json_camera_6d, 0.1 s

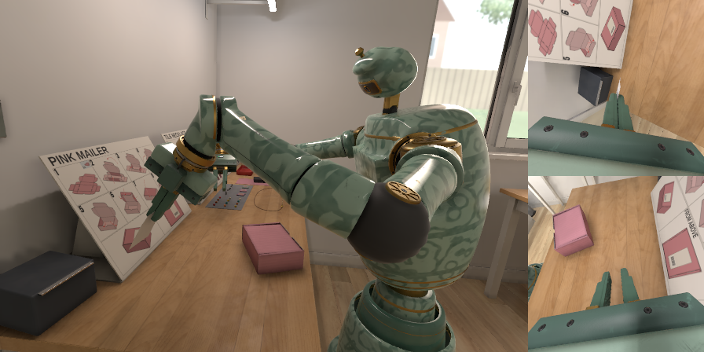R -148 37 927, 5 85 -52, -99 -2 -12, 18. L -199 67 510, -59 76 29, 79 62 -1, 0. Base. Camera 377, 5 -97 -24
{"right": {"position": [-0.148, 0.037, 0.927], "rotation": [0.110, -0.524, -0.845, -0.993, -0.018, -0.117], "gripper": 0.018}, "left": {"position": [-0.199, 0.067, 0.510], "rotation": [0.186, -0.219, 0.958, 0.788, 0.615, -0.012], "gripper": 0.000}, "base": [0.000, 0.000, 0.000]}

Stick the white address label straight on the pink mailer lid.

{"right": {"position": [-0.148, 0.037, 0.927], "rotation": [0.109, -0.523, -0.845, -0.993, -0.018, -0.117], "gripper": 0.018}, "left": {"position": [-0.173, 0.060, 0.562], "rotation": [0.143, -0.223, 0.964, 0.752, 0.658, 0.042], "gripper": 0.000}, "base": [0.000, 0.000, 0.001]}
